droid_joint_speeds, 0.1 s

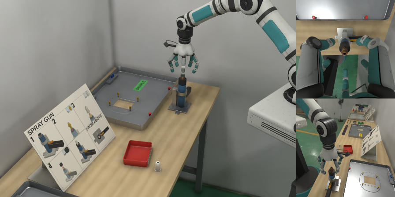R joints 0 46 78 0 56 120, 701 -3 238, 0 0 -100, -50 -86 0, 96, tips 0 -56 146, 53 -17 147, 33 45 146, -33 45 146, -53 -17 147. Torso joints 851. Camera -486 1318 1191, 62 -57 -54, -67 -74 -1

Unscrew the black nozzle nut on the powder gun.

[0.00, 0.15, 0.04, 0.00, -0.19, 0.00, 0.51, 0.000, 0.037, 0.000, -0.034, 0.009, 0.000, -0.018, -0.026, 0.000, 0.018, -0.026, 0.000, 0.034, 0.009, 0.000, 0.000]
